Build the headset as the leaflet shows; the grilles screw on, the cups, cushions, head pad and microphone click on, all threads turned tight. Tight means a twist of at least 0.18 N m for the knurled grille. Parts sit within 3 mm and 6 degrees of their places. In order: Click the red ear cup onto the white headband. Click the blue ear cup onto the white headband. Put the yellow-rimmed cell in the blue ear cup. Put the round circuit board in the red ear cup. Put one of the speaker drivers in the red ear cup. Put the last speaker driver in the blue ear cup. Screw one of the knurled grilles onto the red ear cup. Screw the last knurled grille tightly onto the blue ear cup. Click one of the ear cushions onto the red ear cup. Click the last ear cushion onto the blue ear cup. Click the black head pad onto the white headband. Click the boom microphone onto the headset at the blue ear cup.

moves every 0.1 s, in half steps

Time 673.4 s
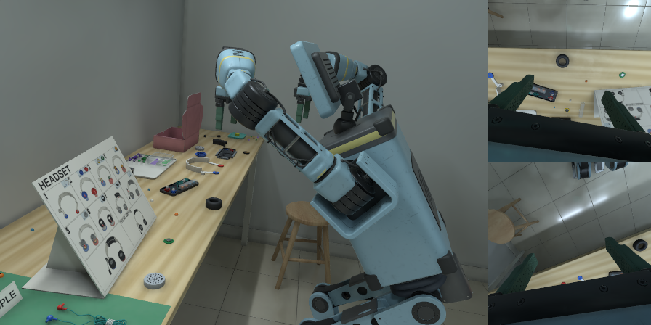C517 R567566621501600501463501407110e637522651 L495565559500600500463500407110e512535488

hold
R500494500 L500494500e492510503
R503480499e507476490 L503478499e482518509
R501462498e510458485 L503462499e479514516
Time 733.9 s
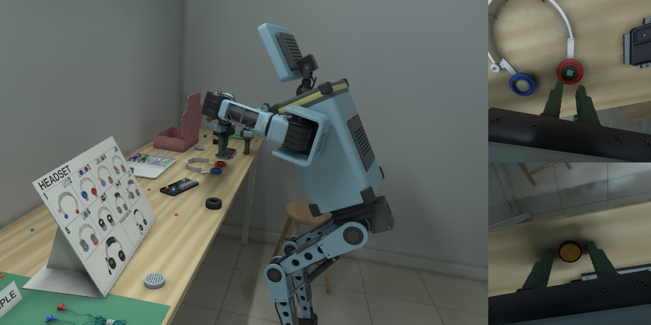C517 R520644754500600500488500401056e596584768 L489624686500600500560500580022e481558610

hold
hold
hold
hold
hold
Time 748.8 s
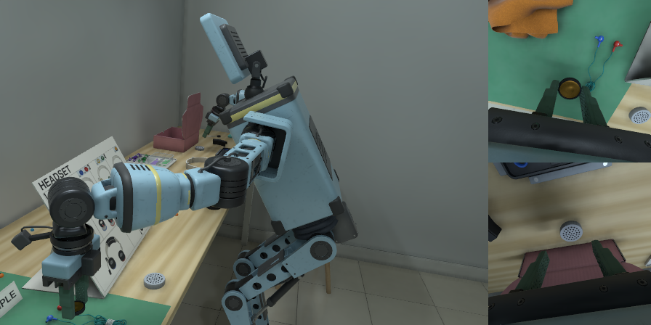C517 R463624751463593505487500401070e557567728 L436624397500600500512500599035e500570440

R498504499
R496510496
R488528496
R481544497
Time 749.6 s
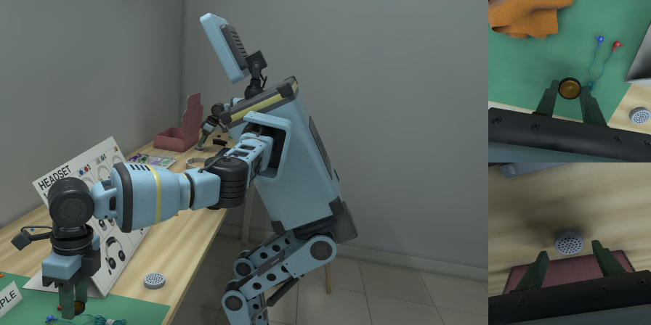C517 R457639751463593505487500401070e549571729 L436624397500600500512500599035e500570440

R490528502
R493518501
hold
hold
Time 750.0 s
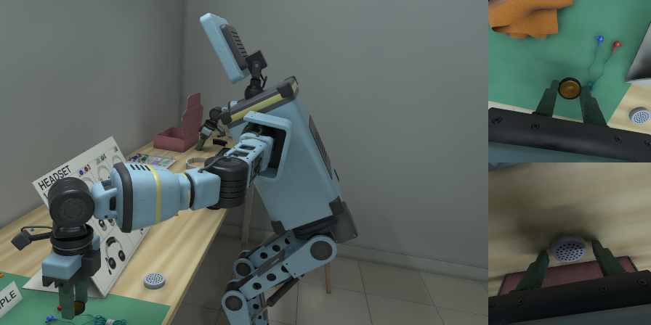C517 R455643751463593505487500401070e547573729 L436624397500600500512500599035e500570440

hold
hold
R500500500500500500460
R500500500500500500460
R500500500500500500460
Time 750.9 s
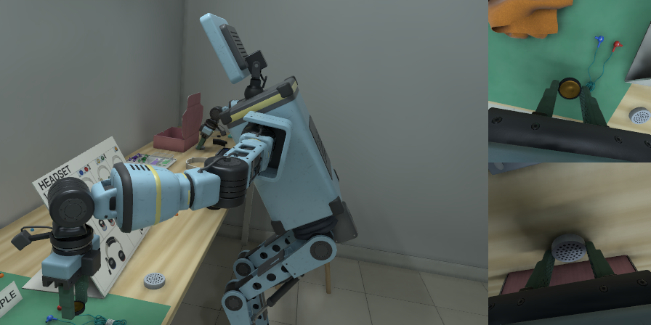C517 R456642751463593505487500401051e548572729 L436624397500600500512500599035e500570440

R534484495
R543496495
R538510496
R524520496
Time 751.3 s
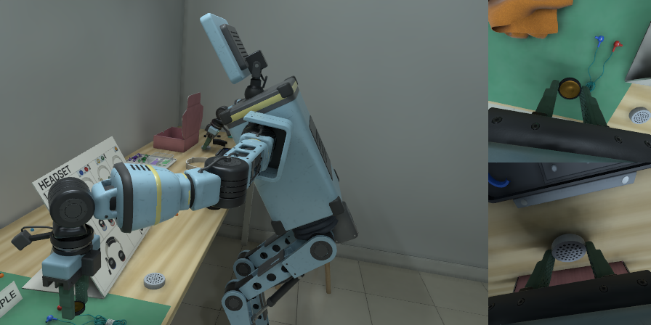C517 R464642750463593505487501401051e555568728 L437624397500600500512500599035e500570440

R513516497
hold
hold
hold
R499500502500500500519
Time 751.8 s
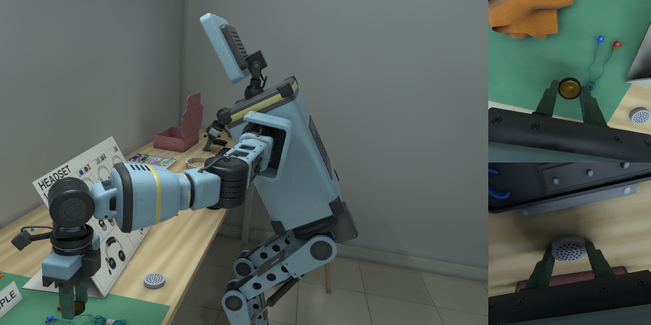C517 R465643750463593505487500401051e556568728 L437624397500600500512500599035e500570440

hold
hold
hold
R501500498499500493500
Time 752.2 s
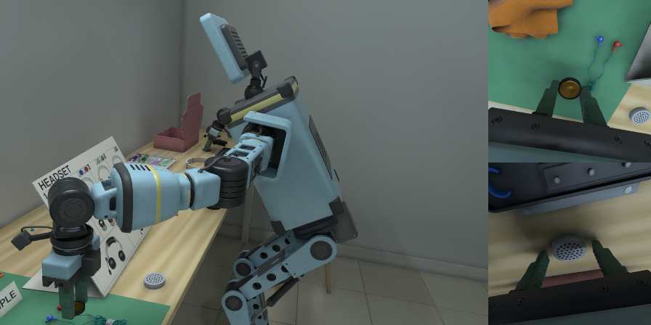C517 R465643750463593505487500401070e556568728 L437624397500600500512500599035e500570440

R501500498496500480500
R500500500495500470500
R502502501496500467500
R504504500497498465500
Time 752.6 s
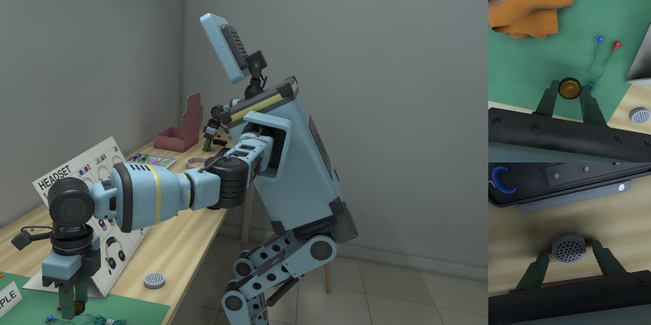C517 R465643750481598502487500401070e548572729 L436624397500600500512500599035e500570440

R504504500497500465500
R503502499497500474500
R503502499498500486500
hold
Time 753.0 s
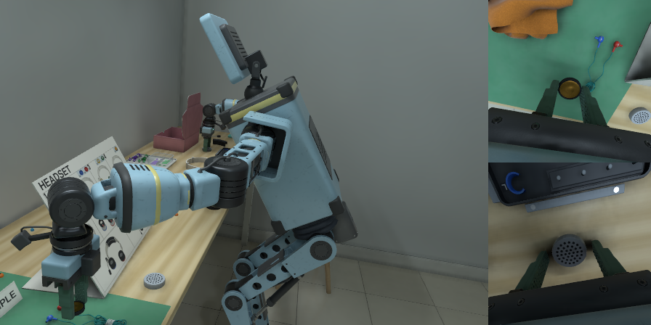C517 R466644750500600500488500401070e539576729 L436624397500600500512500599035e500570440

hold
hold
R498500499502500501460
R500500500500500500460
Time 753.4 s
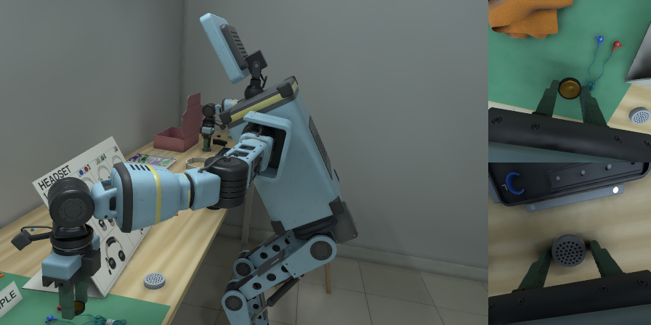C517 R466644749500600500488500401057e539576729 L436624397500600500512500599035e500570440

R500500500500500500460
R500500500500500500460
R500500500500500500490
R500500500500500500490
R500488500500500500490 L501494512
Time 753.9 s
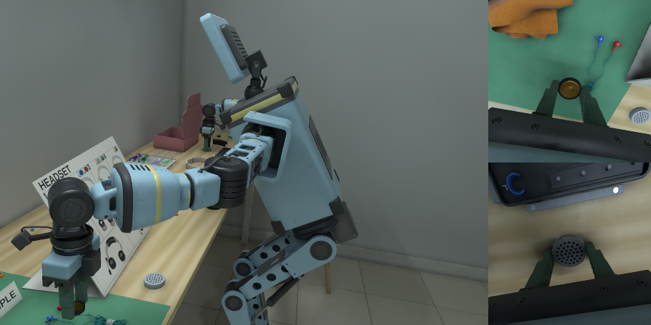C517 R466644750500600500488500401051e539576729 L436624397500600500512500599035e500570440

R500464500 L505486531
R499436493500486500500 L506474555
R499416479500460500500 L509462576
R498420454500442500500 L509456589
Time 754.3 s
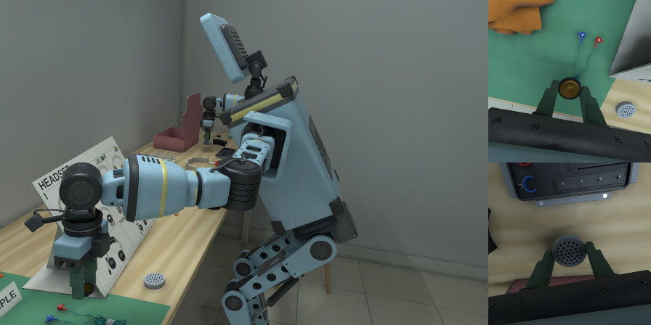C517 R466631747500600500501500400051e540574729 L438619408500600499512501599035e509570439

R495444424500438500500 L511454595e536508495
R494470401500438500500e502490501 L512454597e527514495
R492486391500438500500 L512454597
R492494391500438500500 L510454597
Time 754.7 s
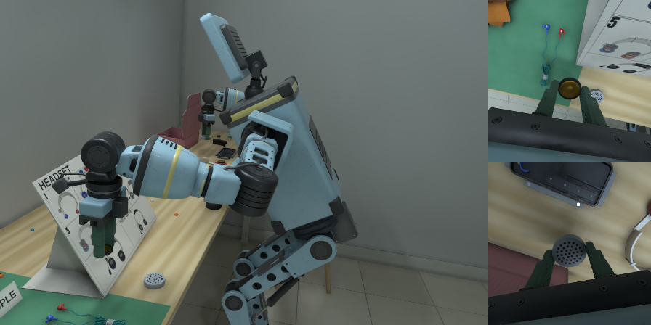C517 R464622728500600501546501411051e541572729 L440609428499600499512501599035e515572438

R491504393498438499500 L512454597
R493502407500438500500 L510452597
R495500428500438500500 L509456594503500499500
R496500453500452500500 L508462582
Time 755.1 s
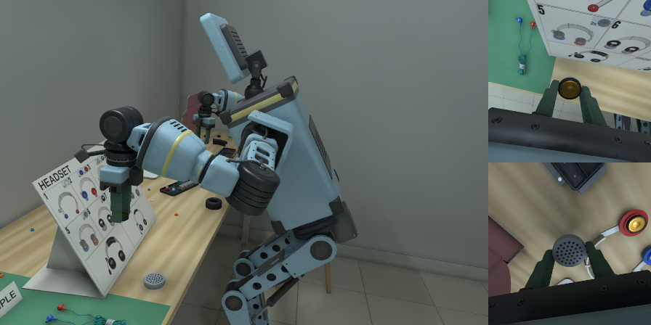C517 R462623708500600501582500442051e536574729 L443599448499600499512501599035e515571438

R497500479498476499500 L506470563
L505480540
L503492517
L500498504
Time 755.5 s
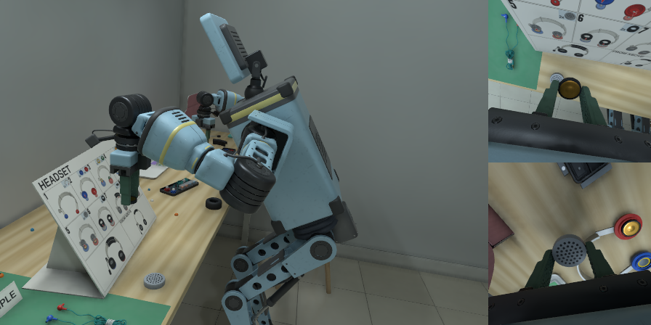C517 R462623706500600500587500451051e535574729 L444594458500600500512501599035e513570438

hold
hold
B498498498
B491493491
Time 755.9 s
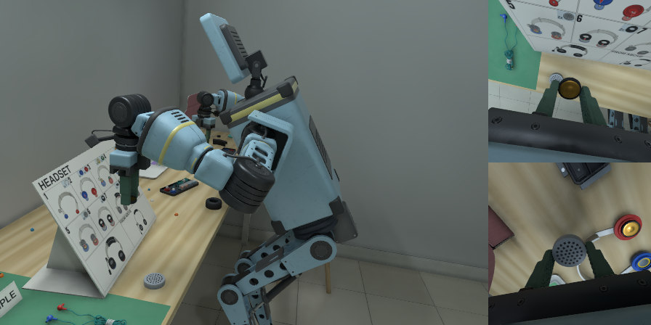C517 R463623706500600500587499451051e536574729 L444595459500600500512500599035e512570439

B481486482
B471479473
B463474467
B458470462
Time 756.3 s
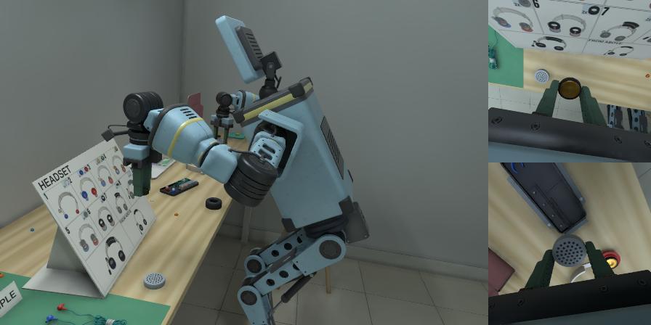C517 R489623720500600500582500443051e559574736 L449594475500600500521500598035e515570448

B456469459
B457469459
R500500500 B459471462
B464475467
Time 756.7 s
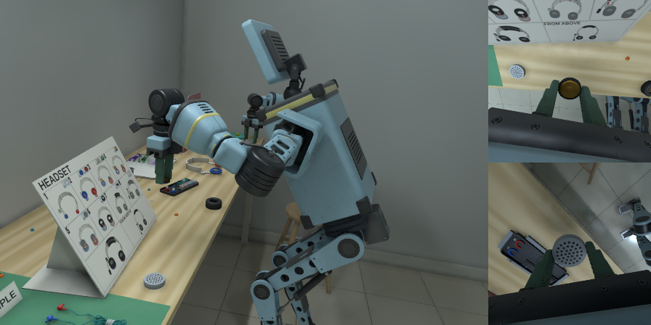C517 R527623736500600500575500434051e599574743 L458594497500600500532500595035e520570462

B472480474
B481486482
B491493491
hold
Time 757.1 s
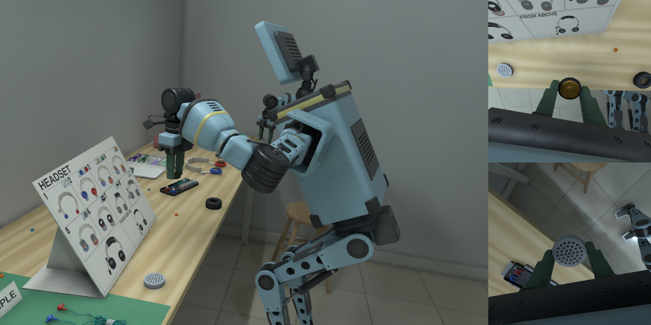C517 R543623741500600500572500431051e619574744 L463594505499600500537501593035e523570469

hold
hold
hold
hold
